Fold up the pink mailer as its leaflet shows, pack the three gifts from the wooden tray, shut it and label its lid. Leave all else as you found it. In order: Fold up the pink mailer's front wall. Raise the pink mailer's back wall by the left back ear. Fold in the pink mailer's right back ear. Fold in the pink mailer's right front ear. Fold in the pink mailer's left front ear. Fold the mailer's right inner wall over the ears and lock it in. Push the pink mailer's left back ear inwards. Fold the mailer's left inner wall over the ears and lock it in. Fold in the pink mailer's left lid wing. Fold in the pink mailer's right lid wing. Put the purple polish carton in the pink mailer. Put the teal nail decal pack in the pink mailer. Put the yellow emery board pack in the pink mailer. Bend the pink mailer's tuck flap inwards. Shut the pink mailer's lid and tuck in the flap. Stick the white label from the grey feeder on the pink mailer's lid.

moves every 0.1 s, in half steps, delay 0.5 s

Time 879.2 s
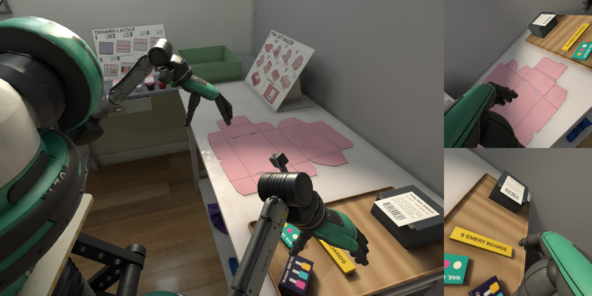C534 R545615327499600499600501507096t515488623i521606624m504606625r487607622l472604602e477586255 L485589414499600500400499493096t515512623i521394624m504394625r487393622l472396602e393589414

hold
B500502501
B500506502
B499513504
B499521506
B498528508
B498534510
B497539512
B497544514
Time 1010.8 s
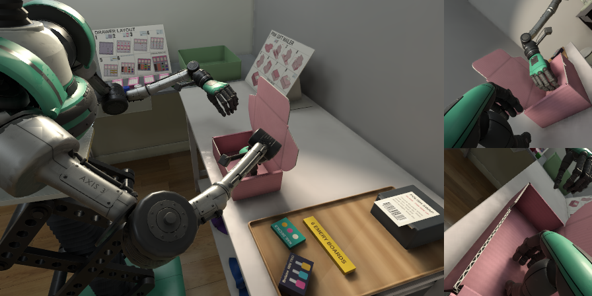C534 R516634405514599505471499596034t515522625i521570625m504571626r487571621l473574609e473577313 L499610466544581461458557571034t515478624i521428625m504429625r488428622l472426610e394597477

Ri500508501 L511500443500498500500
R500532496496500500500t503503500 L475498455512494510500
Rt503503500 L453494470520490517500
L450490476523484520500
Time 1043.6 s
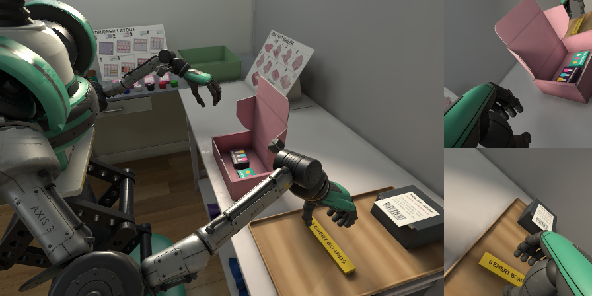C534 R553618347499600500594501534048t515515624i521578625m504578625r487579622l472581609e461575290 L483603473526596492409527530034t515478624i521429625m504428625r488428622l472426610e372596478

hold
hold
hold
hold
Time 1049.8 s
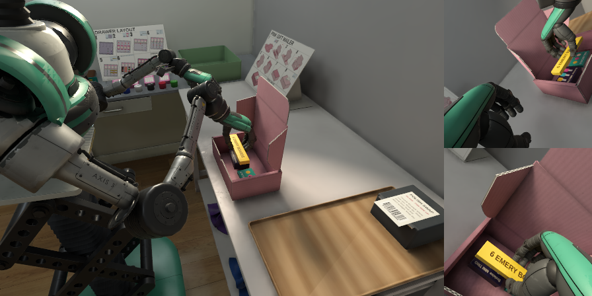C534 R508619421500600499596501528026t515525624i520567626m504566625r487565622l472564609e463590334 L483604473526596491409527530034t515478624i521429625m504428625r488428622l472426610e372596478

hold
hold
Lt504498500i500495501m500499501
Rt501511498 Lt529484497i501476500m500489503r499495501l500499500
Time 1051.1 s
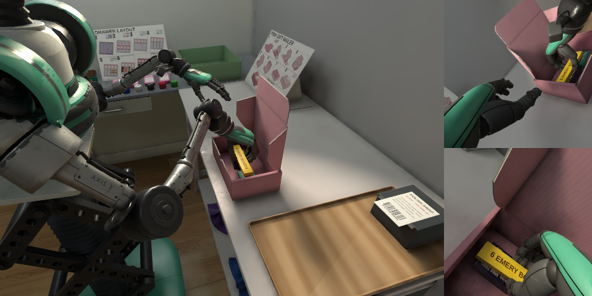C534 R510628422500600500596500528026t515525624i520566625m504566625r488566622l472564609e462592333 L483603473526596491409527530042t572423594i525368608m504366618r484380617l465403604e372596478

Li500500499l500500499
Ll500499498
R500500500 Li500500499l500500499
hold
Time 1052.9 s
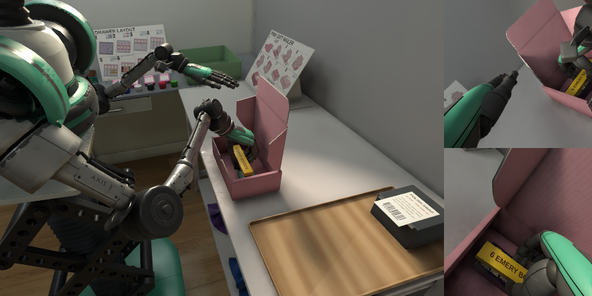C534 R510626421500600500596500528032t515522624i520569626m504569625r488568622l472566609e463591333 L485594468529596496405529512030t555396574i527357597m505347602r483355597l460377585e378598475

R483488403525472505500e458476355 L516458478502476499500
R483488405525472505500e453462358 L516460478500476500500
R483490408525472505500e447446365 L516460478499478498500
R483492410525472505500 L520460465498482501500
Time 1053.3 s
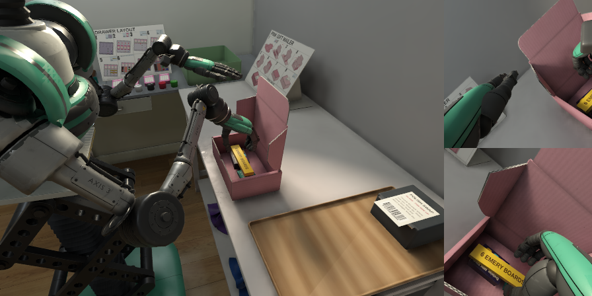C534 R506614416499600505595499533049t515515624i521579626m504579625r488579622l472580610e463591326 L488587465529596500404529499030t555396574i527357597m505347602r483355597l460377585e384599475

R484494412525472505500 L524458441499490507500
R490512431520480503500 L529462420499498512500
R497540463513490503500 L532470412497502513500
R500554491 L536480412496502511500
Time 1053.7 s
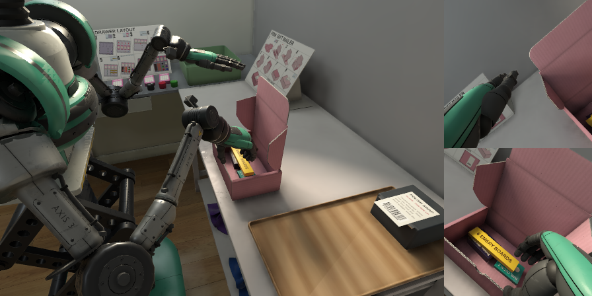C534 R502610396493597523586494551051t515514624i521579625m504579625r488580622l472582610e452584292 L492578460530595506407530480030t555396574i527357597m505347602r483355597l460377585e399598473

R500546500 L538490411496500511500e576462473
R500528500 L540496410496500511500e572448495
L542498411496500511500e568438506
L549504428496502513500e561438501
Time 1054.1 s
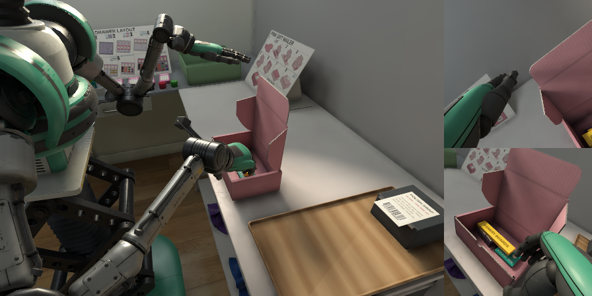C534 R499610382486593535577488563051t515514624i521579625m504579625r488580622l472582610e445572276 L496571450526596507407527474030t555396574i527357597m505347602r483355597l460377585e414595469

Rm499502503 L556512456492502520500e550444497
L547514483492500520500e534462496
L528508497e515482499
Rm498503504
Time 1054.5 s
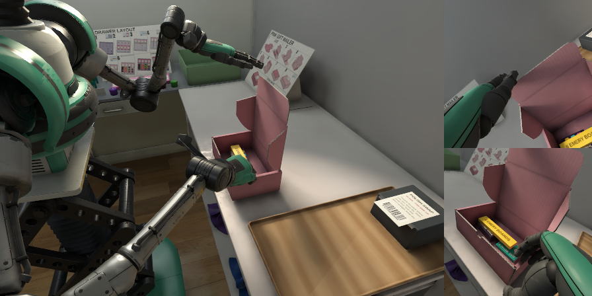C534 R499617381486592538576486563050t515514624i521579625m505578624r488580622l472582610e443573275 L503568432518598506405519474030t555396574i527357597m505347602r483355597l460377585e430587464

hold
hold
hold
Rm497503503
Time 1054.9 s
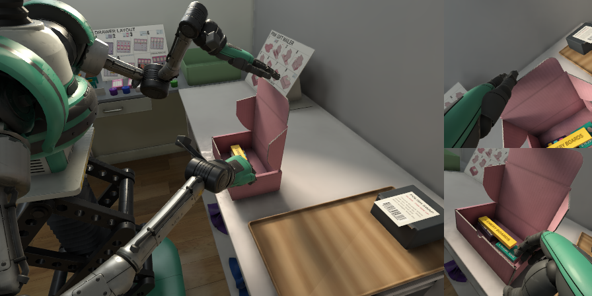C534 R499617381487592538576485563050t515514624i521579625m505578623r488580622l472582610e443573275 L512570421506600502404507473030t555396574i527357597m505347602r483355597l460377585e440576463

Rm497504503 L505502502
L505502502
hold
Rm498505503
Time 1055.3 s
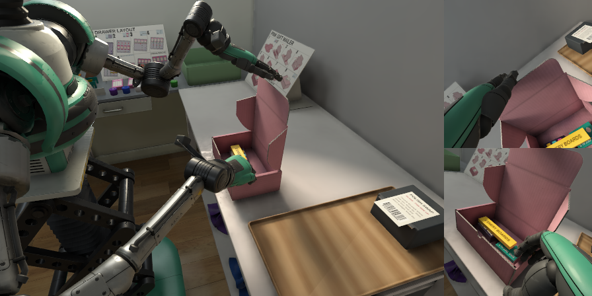C534 R499616381487592538576484563050t515514624i521579625m505578625r488580622l472582610e443573275 L513570421505600501404506474030t555396574i527357597m505347602r483355597l460377585e441576463

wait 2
Rm497506504 L504516500e495500512
L502532499501500497500e487508518
L487538497504500487500
L474536493508500471500
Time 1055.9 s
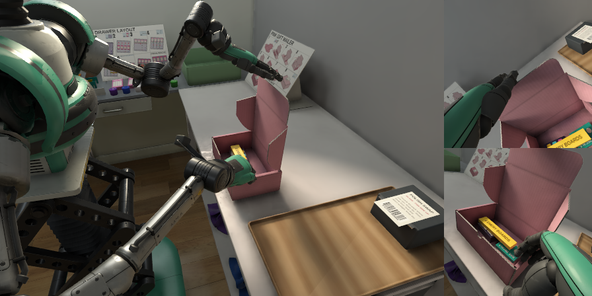C534 R499616381487592538576484563050t515514624i521579625m504578625r488580622l472582610e443573275 L513570422506600501404506474030t555396574i527357597m505347602r483355597l460377585e441576463

Rm498507503 L466534490511500463500
L466534490510500461500i500499499
L471534492510500461500i500499499
Rm498507502 L477534494510500461500i500499499
L479534495510500461500i500501500
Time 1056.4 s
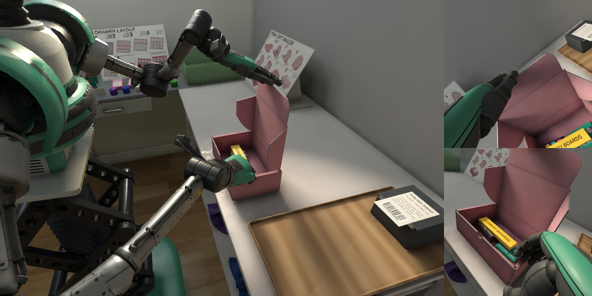C534 R499616381487591538576484563050t515514624i521579625m504578626r488580622l472582610e443573275 L511576421512599503404512474030t555396574i527357597m505347602r483355597l460377585e435580468

Rm498508502 L482536496510500461500i499501501
L491542496511500461500i499500500m499500500e454510523
L502550499512500462500i500502502
L511558504510500466500i500502502m500501500r499501501
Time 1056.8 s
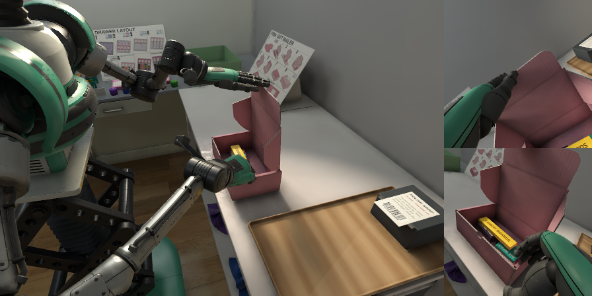C534 R499616381487592538576484563050t515514624i521579625m504579626r488580622l472582610e443573275 L506582420539592511412540476031t555396574i527355595m505346602r483355597l460377585e423586474

L516568505507500474500r500502503
L518578504505500484500i500504504m500502502r500503504
Rm498504503 L518586504503498492500i500507508m500504504r500504506e487512493
Rm498498502 L513582504503498496500i500508509m500504505r500507508e492510493
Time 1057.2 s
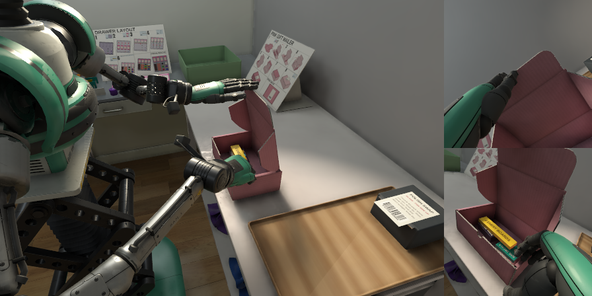C534 R498616381487592538576484563051t515514624i521579625m504580625r488580622l472582610e442572275 L503588419563576517427565480031t555396574i526354595m504346601r482354596l460377585e414589479

Rm498494501 L509572504501500497500i501508509r500506507e494508492
Rm498491501 L504568503501500497500r500505505e493510490
Rm498489500 L502556504m500499500
Rm498487500 L501512502500498504500
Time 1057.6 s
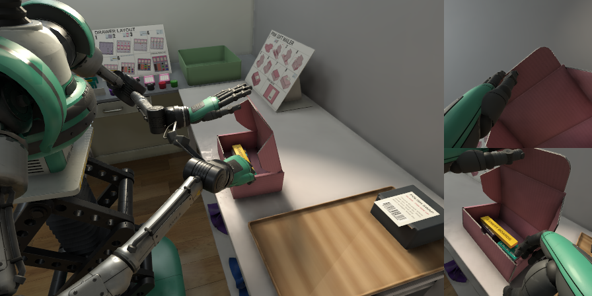C534 R498616381487592538576484563055t515514624i521579625m504587626r488580622l472582610e442573275 L504596419576561520441579484033t555396574i526352591m504344598r482351592l460377585e409591479

Rm498485499 L500460500497498508500i500505505
R496520497m499483499 L498428501498498510500r500498498
Rm499482499 L496422500497500513500i499503504m500500499r500497497e513486513
Rm499485499 L495422498497500513500e519484511
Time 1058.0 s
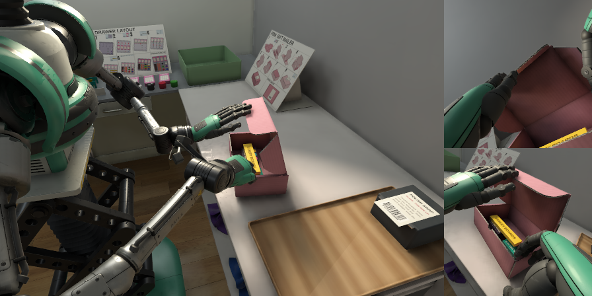C534 R499616381488591538576484563056t515514624i521579625m504590627r488580622l472582610e442573275 L505609419579557521445582485029t555396574i527358597m504348603r482357599l460377585e408593478

R497516495495502507500m499487499 L497420499497500515500i499501501m500500499e524486503
R505494488497508504500 L507418501495500521500i499499499e534486496
R517468480500514500500m499494500 L518416509493500526500i500495495e544482494
R534456474506522499500m499499501 L512434532493500526500e528476511
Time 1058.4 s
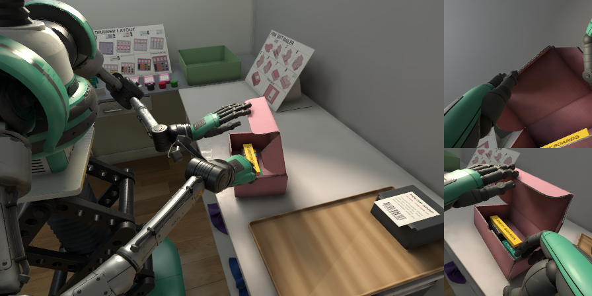C534 R499616381488591539576484563054t515514624i521579625m504585626r488580622l472582610e443573275 L504605419577560521442580484028t555396574i528360600m504346602r482358600l460377585e407593478

R544460467508524503500m501508501 L498456557494500523500e499470534
R544472462510522515500m501509501 L485478581496500518500i500499499e470466556
R545474461512518528500m501507500 L482486592497500515500e452460565
R545476461513516534500 L482494597497500515500e442456567
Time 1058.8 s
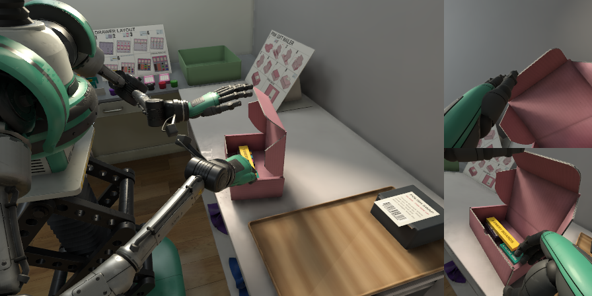C534 R500615380488592538578485561046t515514624i521579625m503570624r488580622l472582610e442571274 L504587419569570519432571482027t555396574i526361601m504347601r482355598l460377585e414589479

R544476462514512533500 L482492597495500516500e439448565
R538476478521500514500m500501500 L482492597495500516500e435442562
R534472496526490494500 L483490590496500513500e438440554
R531474509529484481500 L487496558e460458532
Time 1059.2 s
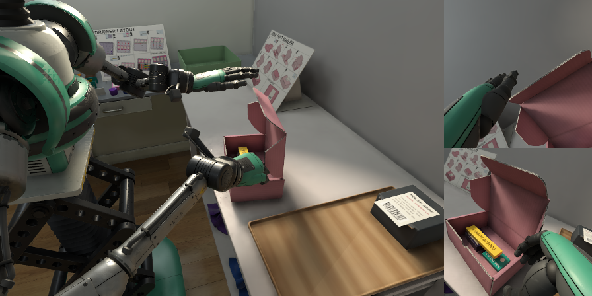C534 R507608374491589544586484549049t515514624i521579625m504576626r488580622l472582610e442568272 L504580429558580516423560479029t555396574i527357597m504347601r482355598l460377585e413584485

R531472509529484478500 L494498523
R531474509530484480500
R532474506530484480500 L502500499501498502500
R531476509529484478500
